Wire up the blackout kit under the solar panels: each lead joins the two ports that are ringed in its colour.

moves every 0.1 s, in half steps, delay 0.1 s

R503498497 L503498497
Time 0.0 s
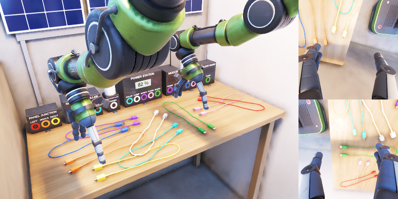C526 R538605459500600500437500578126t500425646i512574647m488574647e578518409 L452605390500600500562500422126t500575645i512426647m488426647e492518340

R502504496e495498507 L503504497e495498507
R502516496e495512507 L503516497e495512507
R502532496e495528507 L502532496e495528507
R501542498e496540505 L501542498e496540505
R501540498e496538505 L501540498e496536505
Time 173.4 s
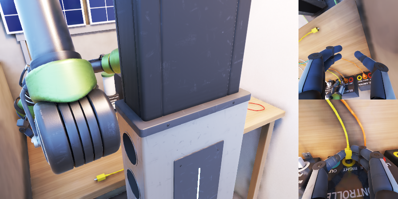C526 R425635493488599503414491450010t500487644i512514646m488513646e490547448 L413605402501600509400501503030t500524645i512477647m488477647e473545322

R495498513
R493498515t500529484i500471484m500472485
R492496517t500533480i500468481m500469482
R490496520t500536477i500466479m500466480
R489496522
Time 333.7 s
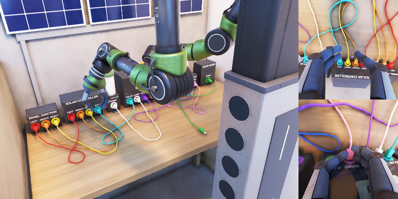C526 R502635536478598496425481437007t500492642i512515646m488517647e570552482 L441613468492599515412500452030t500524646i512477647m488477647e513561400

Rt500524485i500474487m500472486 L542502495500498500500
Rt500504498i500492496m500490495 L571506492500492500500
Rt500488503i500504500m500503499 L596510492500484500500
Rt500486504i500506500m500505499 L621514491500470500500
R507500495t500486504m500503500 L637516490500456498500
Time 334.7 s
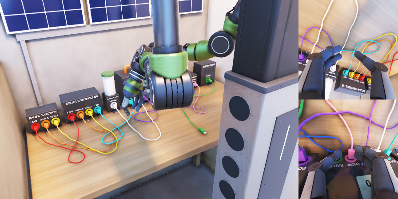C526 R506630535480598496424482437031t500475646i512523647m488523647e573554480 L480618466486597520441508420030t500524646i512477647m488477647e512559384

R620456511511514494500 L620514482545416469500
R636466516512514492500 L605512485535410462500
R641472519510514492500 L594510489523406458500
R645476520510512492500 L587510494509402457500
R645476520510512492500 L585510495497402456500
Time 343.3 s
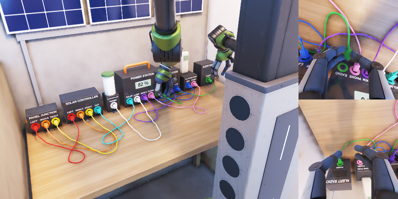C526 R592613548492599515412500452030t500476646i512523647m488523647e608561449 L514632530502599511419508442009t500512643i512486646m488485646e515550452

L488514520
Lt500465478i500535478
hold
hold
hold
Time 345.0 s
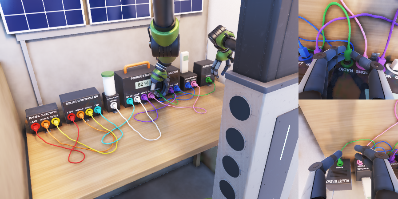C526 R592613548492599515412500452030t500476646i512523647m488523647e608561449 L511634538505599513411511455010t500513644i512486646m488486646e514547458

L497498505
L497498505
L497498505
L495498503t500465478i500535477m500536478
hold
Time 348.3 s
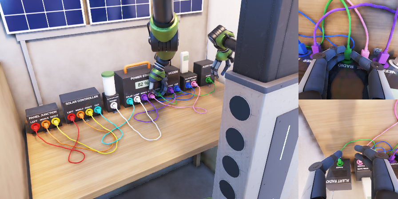C526 R592613548492599515412500452030t500476646i512523647m488523647e608561449 L509635541506599512411511456009t500512643i512485646m488485646e513543463

L498502498
L502502492
L502502490
hold
hold
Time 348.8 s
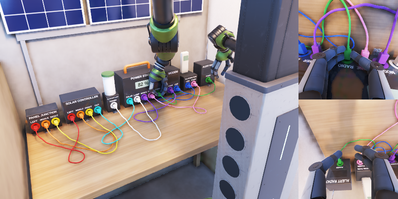C526 R592613548492599515412500452030t500476646i512523647m488523647e608561449 L509635541506599512411511456009t500512643i512485646m488485646e513544462

hold
hold
hold
L499498496500500500500
hold
hold
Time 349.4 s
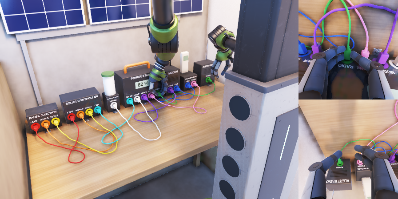C526 R592613548492599515412500452030t500476646i512523647m488523647e608561449 L509635541506599513411511456009t500512643i512485646m488485646e513544462

L501498496
L498498498
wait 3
L501498496t500473484i500524489m500526488
L501500494t500491496i500508497m500508497
L502502492498500500500t500501500i500499500m500499500
L502502490t500502500i500498500m500498500
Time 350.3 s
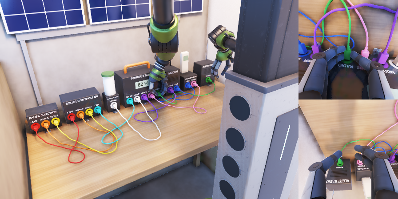C526 R592613548492599515412500452030t500476646i512523647m488523647e608561449 L509634541506599513411511456010t500512643i512485646m488485647e513544462

Lt500503500i500497500m500497500
Lt500503500i500497500m500497500
Li500498500
hold
hold
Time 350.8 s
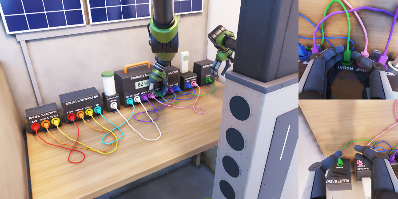C526 R592613548492599515412500452030t500476646i512523647m488523647e608561449 L509635540506599511411510456019t500516643i512480646m488480647e513544461

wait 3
L501496496t500506501i500496500m500495500
L501484494t500513501i500492500m500492499
L505468487t500516502
L509450475501498504500t500516502
L519438459503498507500t500513501m500498500
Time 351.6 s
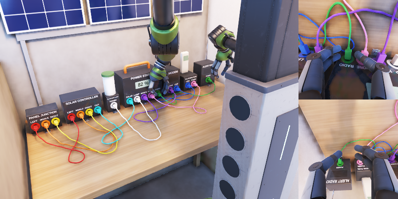C526 R592613548492599515412500452030t500476646i512523647m488523647e608561449 L510632539506599512411510456036t500527644i512474646m488473646e513545460

L531432441503496513500t500505501i500499500
L541434423505496515500t500497500
L548436410507498516500t500494500
L548442406510502512500
L545448413511506508500t500497500
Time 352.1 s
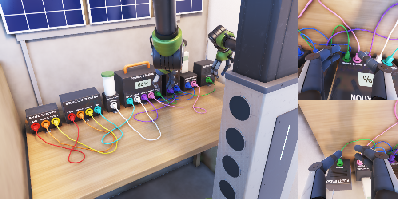C526 R592613548492599515412500452030t500476646i512523647m488523647e608561449 L516619526497599515411504454042t500531645i512472646m488472646e515554444

L536458428509506504500
L524472452502500502500
hold
L504494491496496501500
hold
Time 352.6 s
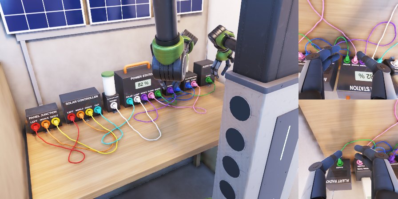C526 R592612548492599515412500452030t500476646i512523647m488523647e608561449 L522613515494598519410503456040t500529645i512472646m488472646e515558431

hold
hold
hold
hold
hold
hold
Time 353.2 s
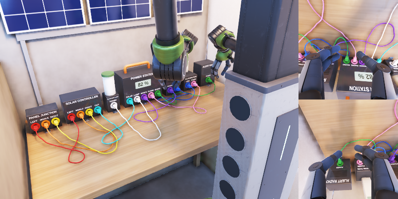C526 R592612548492599515412500452030t500476646i512523647m488523647e608561449 L522613515494598517411502455040t500529645i512472646m488472646e515558431

hold
hold
hold
hold
hold
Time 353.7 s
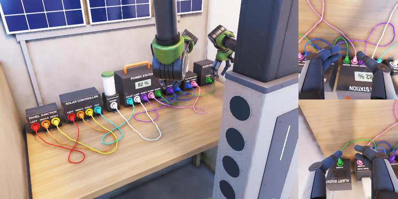C526 R592613548492599515412500452030t500476646i512523647m488523647e608561449 L522613515494598517411502455040t500529645i512472646m488472646e515558431

hold
hold
hold
hold
hold
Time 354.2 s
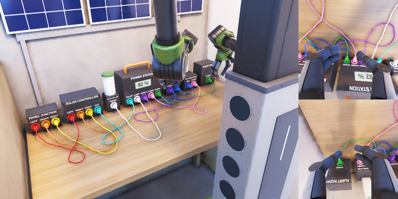C526 R592613548492599515412500452030t500476646i512523647m488523647e608561449 L522613515494598517411502455040t500529645i512472646m488472646e515558431

done
